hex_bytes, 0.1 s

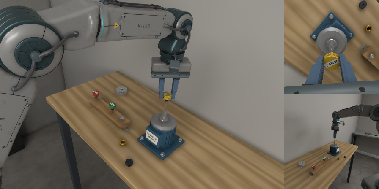R 99 362 552, 2 100 2, -100 2 -3, 28. Base. Camera 1437, 3 55 83, 100 -5 0

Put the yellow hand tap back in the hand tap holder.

8008007FB7FE80453DFFF800800800
